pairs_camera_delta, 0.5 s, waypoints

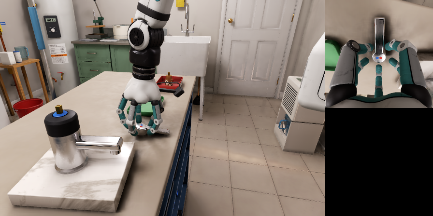R -63 51 614, -9 90 43, -84 16 -52, 55, tips 0 -35 147, 35 -11 147, 21 30 147, -21 29 147, -34 -11 147. Base. Camera 333, -1 -90 -43

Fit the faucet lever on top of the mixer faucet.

position x=+0 y=+7 z=+3 rotation rx=+0.1 ry=+0.0 rz=+0.1 grip=-19 thumb thumb_x=+0 thumb_y=+12 thumb_z=+0 index index_x=-11 index_y=+4 index_z=+0 middle middle_x=-6 middle_y=-7 middle_z=+0 ring ring_x=+6 ring_y=-9 ring_z=+0 little little_x=+9 little_y=+4 little_z=+0
